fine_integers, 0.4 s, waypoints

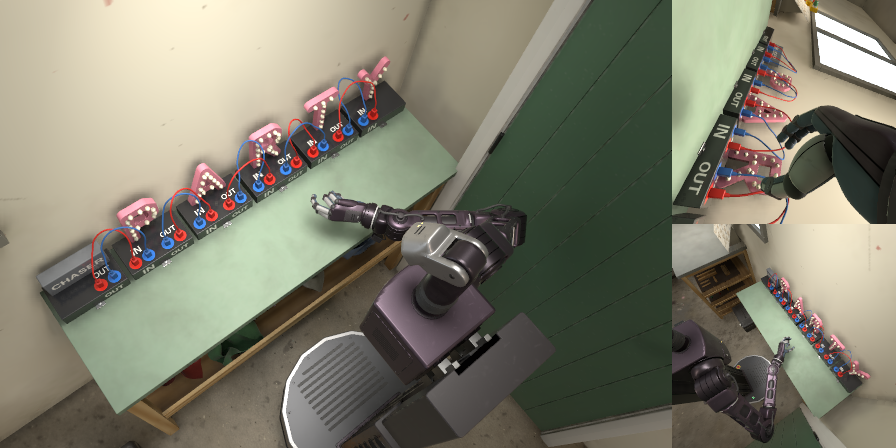R 440 -111 971, 95 -6 -32, 16 95 28, 44, tips 12 11 104, 20 68 105, 5 67 105, -8 34 56, -18 33 50. Base. Camera -18 399 2285, 26 -34 -90, -62 -78 11
43954,-11115,97086,3472,18692,1633,4379,1250,1109,10446,1986,6750,10537,531,6744,10544,-816,3373,5557,-1804,3307,4967,0,0,0

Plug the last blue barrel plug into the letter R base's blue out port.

done
